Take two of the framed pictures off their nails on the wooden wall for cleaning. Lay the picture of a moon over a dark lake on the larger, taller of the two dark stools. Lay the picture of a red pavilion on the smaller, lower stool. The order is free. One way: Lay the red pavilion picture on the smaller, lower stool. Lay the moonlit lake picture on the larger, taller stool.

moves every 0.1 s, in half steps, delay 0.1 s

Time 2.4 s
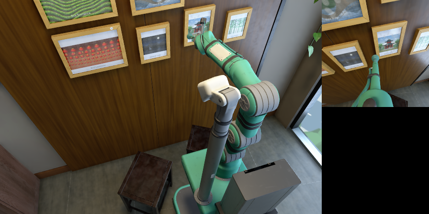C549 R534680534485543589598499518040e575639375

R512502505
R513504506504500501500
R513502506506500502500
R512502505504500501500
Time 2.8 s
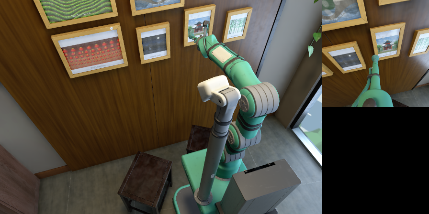C549 R537680535484539591598499518040e575639374

R512502505504498501500
R512502505504498501500
R512502505504500501500
R512504505506500500500
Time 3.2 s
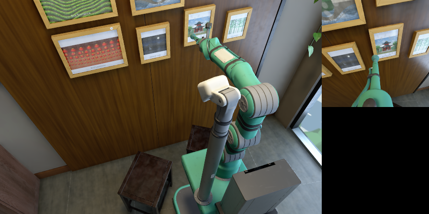C549 R539681536482535592598499519040e574639373

R516502506507500501500
R519498505507502501500
R516500506504500501500
R510506503504498501500
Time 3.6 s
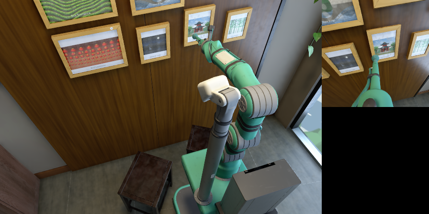C549 R542681537483531593598498519040e574639373

R516512506507496504500
R530510507512494505500
R539512509515494504500
R539512509515496504500
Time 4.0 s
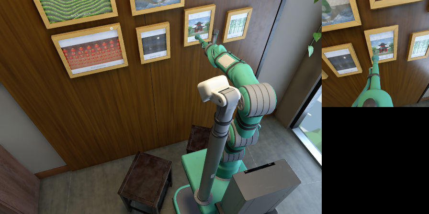C549 R547684538479524595598499522040e573639374

R537512518517496504500
R532512545522494505500
R527514570525494508500
R517512579520496507500
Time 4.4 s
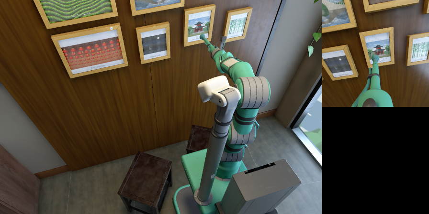C549 R554687545474510596597500526040e571638382

R505508578515498504500
R497502563509500502500
R495500543
R495498522
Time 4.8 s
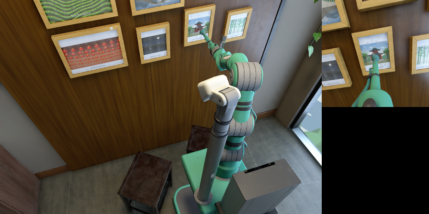C549 R555689561473501596596500527040e572640403

hold
hold
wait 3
R501498498
hold
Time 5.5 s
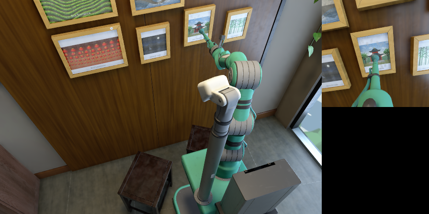C549 R555689562473500596596500527040e572640405

hold
R498496512
R494496526
R491498542
R489498548500500500460
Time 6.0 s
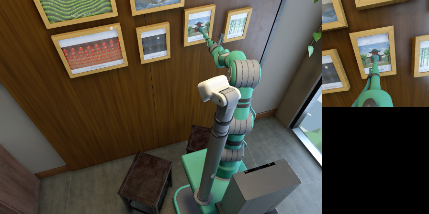C549 R554688566473500596596500527040e572641408

R490498543
R493498533
R495496522
R496498515
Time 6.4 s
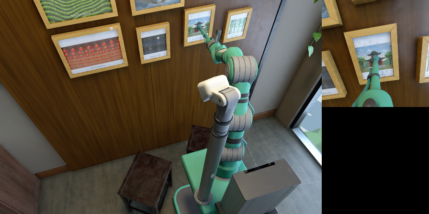C549 R552688575473501596596500527000e571643417

R497498510
hold
hold
R499494504
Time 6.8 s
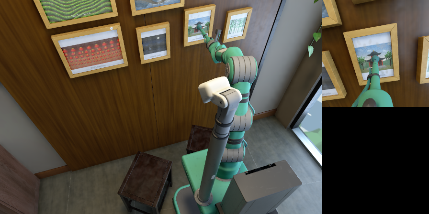C549 R551688576473500596596500527000e571644418

R500490500
R500482497
R501478496
R504482493
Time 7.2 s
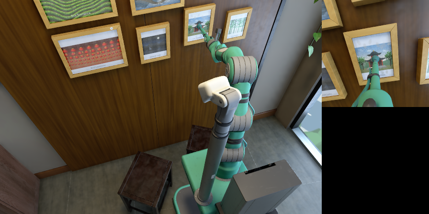C549 R551686575473500596596500527000e571643417

R505488488
R509494471
R513496453
R516496443
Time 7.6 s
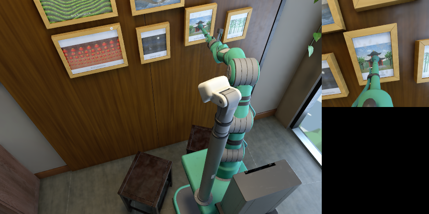C549 R553684570473500596596500527000e572642412

R515500448
R509500471
R502500494
hold
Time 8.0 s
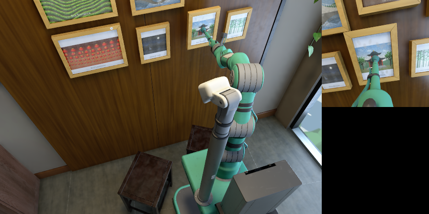C549 R556684560473500596596500527000e572640402

hold
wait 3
R499500504
hold
R499500504
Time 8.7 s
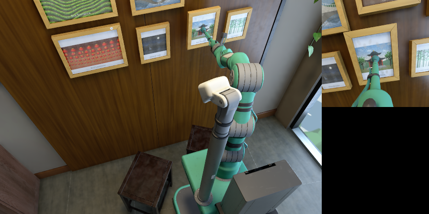C549 R556684561473500596596500527000e572640402

hold
hold
R503508490
R509520474
R515534458
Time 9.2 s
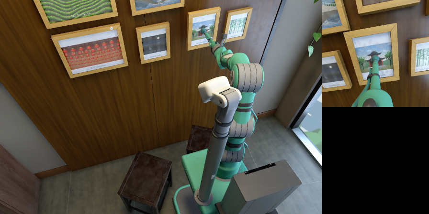C549 R556686559473500596596500527000e572640402

R517548449497498497500
R517570446494496492500
R517584449489496488500
R516594456484494484500
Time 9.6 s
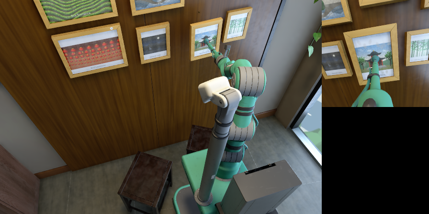C549 R560699547471504596596497529000e572640397

R515600466480492480500
R513604475478492476500
R511604481477492475500
R510606482475492474500
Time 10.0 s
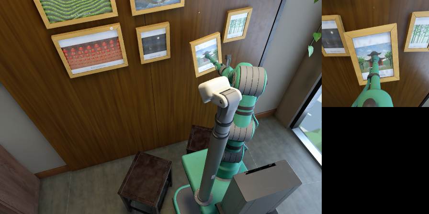C549 R563721539468523592592486536000e573640398

R510606482475494474500
R510604482476494472500
R510604482476494472500
R510604482473496473500
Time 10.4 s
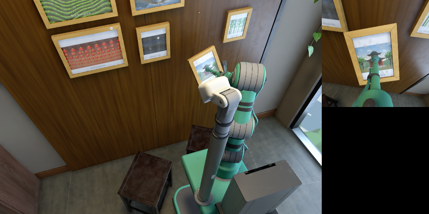C549 R566745535470545584586475544000e575641404

R510604482473496473500
R513602482473496473500
R511604481473498473500
R511604481473498473500
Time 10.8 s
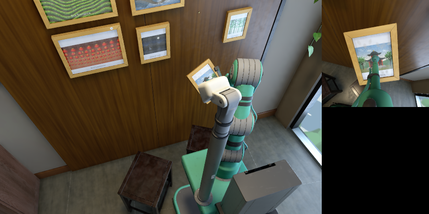C549 R568768530479567572578467553000e575644413

R510604482474496475500
R510604482474496478500
R511604481474496478500
R511604481474496478500
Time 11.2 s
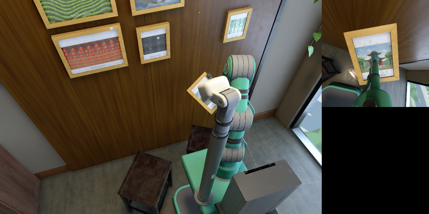C549 R571795526493584554569465563000e573652430

R513604482475496479500
R511602481476494482500
R511600481476492485500
R511600483478492489500
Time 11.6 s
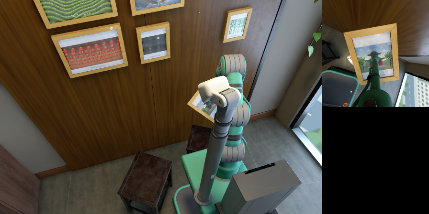C549 R573815521503592539562468572000e571660442

R511600483478490492500e499564572
R511598483478488495500e502570567
R513604482478486495500e506576568
R511606483481484497500e507582563
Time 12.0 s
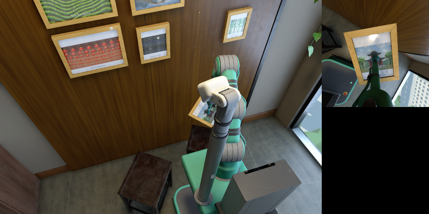C549 R575837518506597523554478581000e571673459

R510596485484484500500e510580553
R509590486483482501500
R507592488485480503500
R508596491487480503500
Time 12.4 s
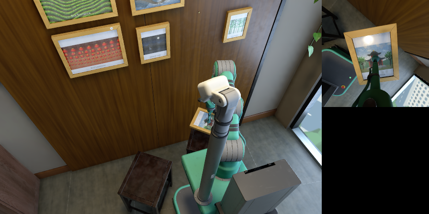C549 R577860514504599510543490590000e573691472

R509600486487480503500
R507604488490482502500
R506604490493488502500
R504602493497492503500
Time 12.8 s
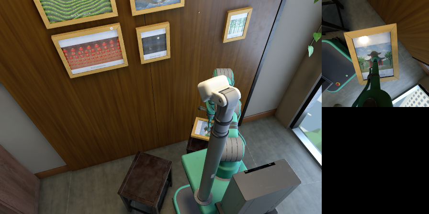C549 R578883511501600501530499595000e576712481

R504596495
R503584497
R501568498501500498500
R500552500
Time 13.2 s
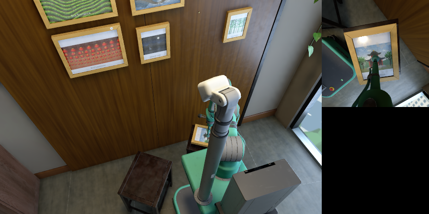C549 R579904511500600500528500596000e578733484

R500536500
R500526500e499530489
R500518500
R500510500
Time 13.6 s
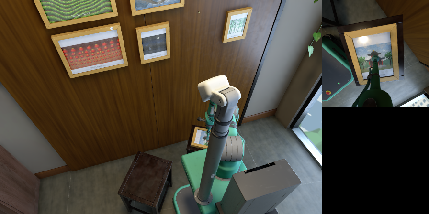C549 R579912510500600500528500596000e577744483

hold
hold
R500508500500500500530
hold
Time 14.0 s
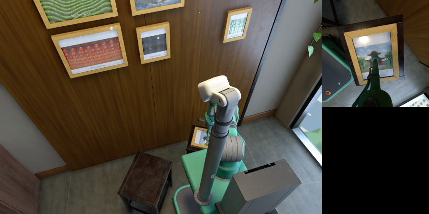C549 R579912510500600500528500596000e577744483

R500506500
R500504500
R500498500
R500492500
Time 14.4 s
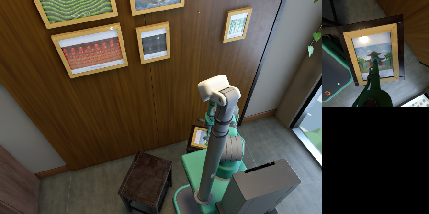C549 R579913511500600500528500596040e577744483

R500484497
R500472497
R500450500
R500430500
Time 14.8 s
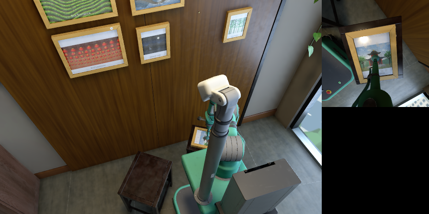C549 R579908511500600500528500596040e577741483

R494412500503502500500
R487400500506502500500
R479394503508504499500
R475398502510506501500
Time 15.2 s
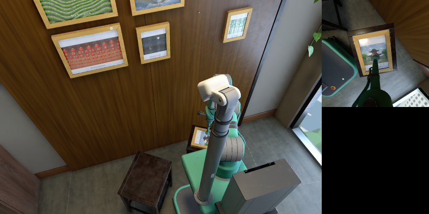C549 R577889511501600504529496596040e576723481

R476418504510506501500
R482440503510504501500
R483450501510504501500
R482450503508504499500
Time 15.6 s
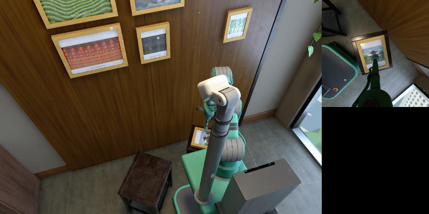C549 R572871512501599514534487593040e571702474

R479448503508504499500
R478444505510504501500
R476442504512504502500
R471436504512504505500
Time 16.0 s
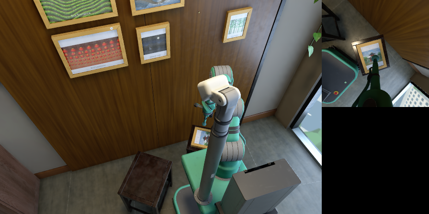C549 R568861513500598520536481591040e569696467

R465420504515504507500
R458410507516506509500e487430453
R452406507515506513500
R451406506516506516500
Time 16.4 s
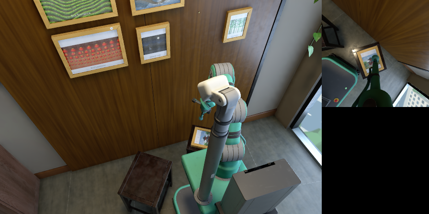C549 R560843515496595532541473587040e566683456

R450406507515508520500e496430458
R448404509515508523500
R450404507515508526500
R451406509515508526500
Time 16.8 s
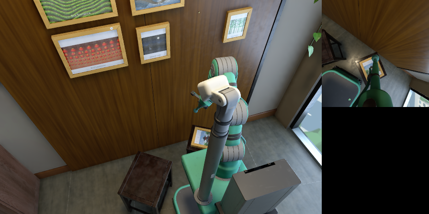C549 R549822517484589543550469581040e565667447

R450406510514510527500
R450406510514510530500
R451404509513510532500
R453404510514512533500
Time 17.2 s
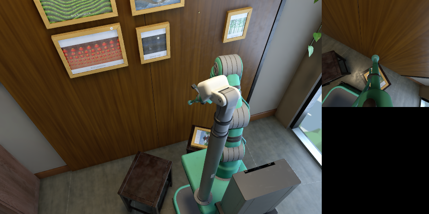C549 R536798519469577555564474572040e565654432

R451404511516512531500
R451406509516512531500
R451406509516514531500
R451404511515514528500
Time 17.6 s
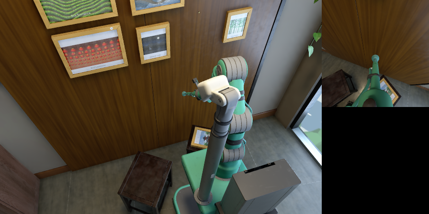C549 R527780521460564566575481564040e565649423

R451404511517514527500
R453404510519514527500
R453404510521516525500
R450404510520516522500
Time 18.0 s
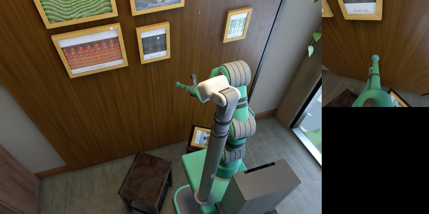C549 R516759523457546578585489552040e564646411

R450404510522516521500
R453406510523516519500
R454406511524514518500
R453404515524514518500
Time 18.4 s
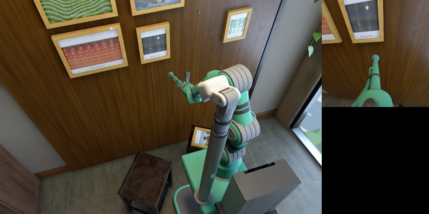C549 R504738525462526589591495540040e563645403

R452406520524514515500
R453408525522514514500
R455412535519510511500
R458418543515508507500
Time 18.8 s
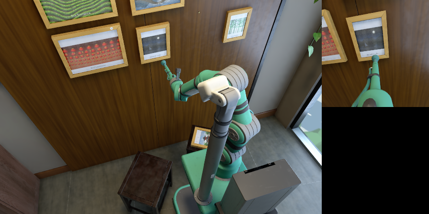C549 R494718530470506595595499530040e559645403

R464434549509504505500
R474452546
R485468540502500501500
R491482526
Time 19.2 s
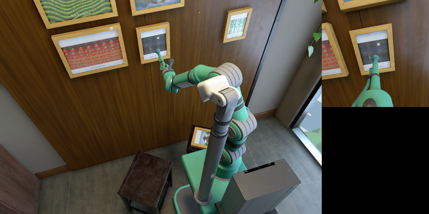C549 R486705541473500596596500527040e555646407

R498490512
hold
R503498500
hold
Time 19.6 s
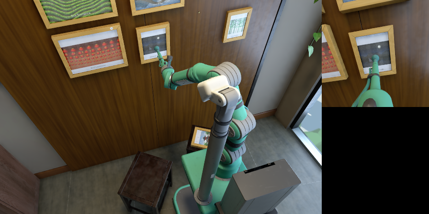C549 R486703543473500596596500527040e554646408

hold
R501498498
R503498497
hold
R503498497
hold
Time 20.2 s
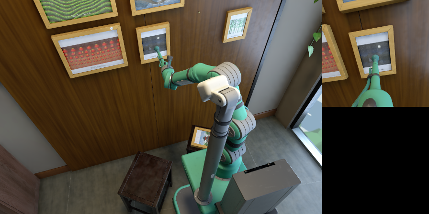C549 R486703543473500596596500527040e554646408

R503498500
R502498501
R499498510
R495498522
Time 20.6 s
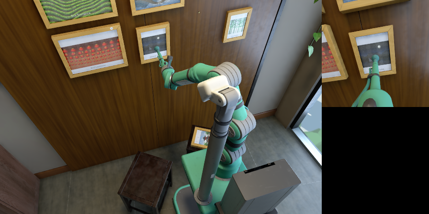C549 R486703543473500596596500527040e554646408

R491498539
R487498549500500500460
R488500545
R490498536
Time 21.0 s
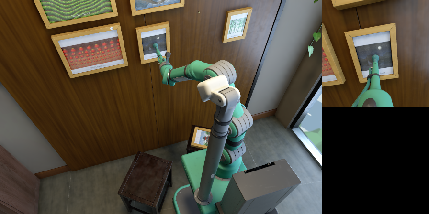C549 R483703552473500596596500527040e551648413

R495496525
R497496516
R498498512
hold
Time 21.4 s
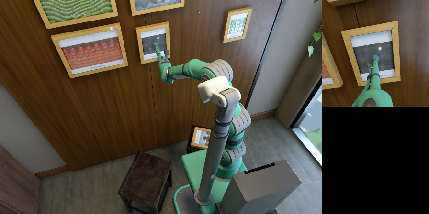C549 R482703556473500596596500527000e549649418

hold
R500494506
R502490501
R501482498
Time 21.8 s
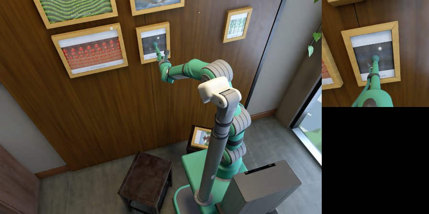C549 R482703556473501596596500527000e549650418

R503474497
R504480493
R505488488
R509494471
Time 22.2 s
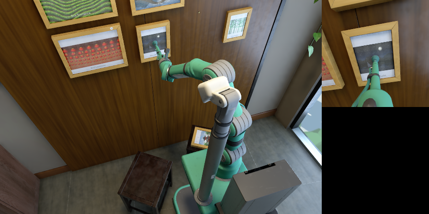C549 R483700554473500596596500527000e550648416

R516496453
R518498444
R517498449
R510500469
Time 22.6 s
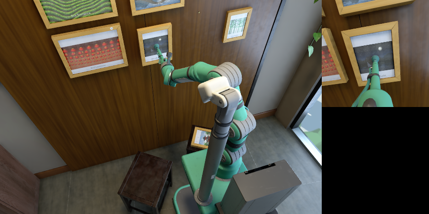C549 R485699543473500596596500527000e554646409

hold
hold
hold
hold
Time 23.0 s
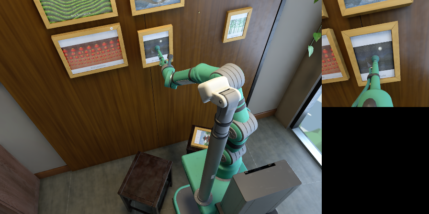C549 R486699541473500596596500527000e556645406

hold
R500498506
hold
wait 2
R505508488
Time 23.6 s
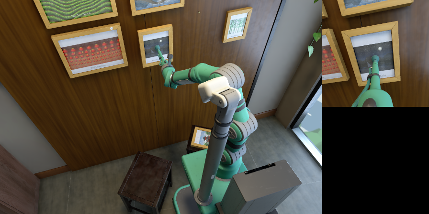C549 R486699541473500596596500527000e556645406

R509520474e505494488
R510534457e506496484
R511548444499500502500e505498481
R508564434495500503500e504502480
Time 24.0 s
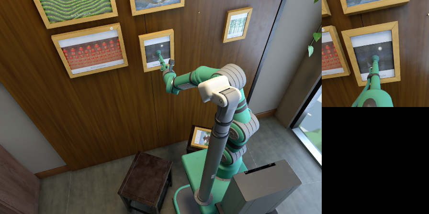C549 R488707531473500596596500527000e557645403

R503574432489500504500e500502484
R496582434484500507500e495504488
R490586437481500510500e491506492
R485590443479498509500e484506497
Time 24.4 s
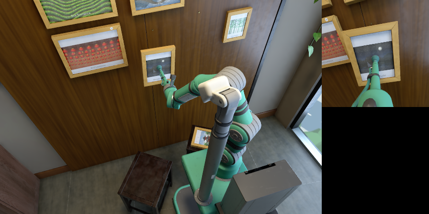C549 R488722518473507596596507527000e556645401

R483592446477496509500
R480590446474496509500
R480592446473496511500
R478590448473494511500
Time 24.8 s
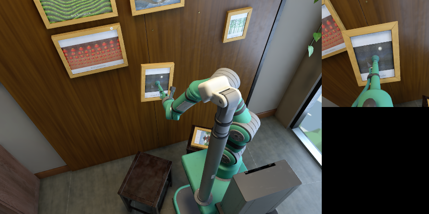C549 R484743505470522593595519526000e552647401

R480590446470494511500
R480588446467492511500
R478590445467490511500
R480590446465490510500
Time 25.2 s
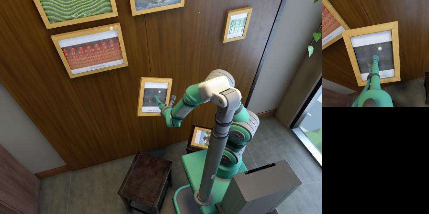C549 R479763493463539584591534524000e548649402

R481592445464490509500
R480590446464490509500
R480590446464490506500
R478590445464490506500e474520525
